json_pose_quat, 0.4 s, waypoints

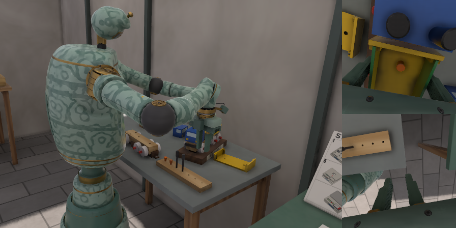R 400 -331 221, 0 0 -100, 50 -86 0, 26. L 562 84 94, 0 0 -100, -68 74 0, 92. Base. Camera 29 -1244 658, 25 92 -31, 97 -25 4
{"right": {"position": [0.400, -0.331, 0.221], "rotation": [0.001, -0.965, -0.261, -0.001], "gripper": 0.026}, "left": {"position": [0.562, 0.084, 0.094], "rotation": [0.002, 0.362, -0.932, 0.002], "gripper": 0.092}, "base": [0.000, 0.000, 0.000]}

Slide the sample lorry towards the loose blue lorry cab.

{"left": {"position": [0.558, 0.099, 0.093], "rotation": [0.002, 0.298, -0.955, 0.002], "gripper": 0.082}}
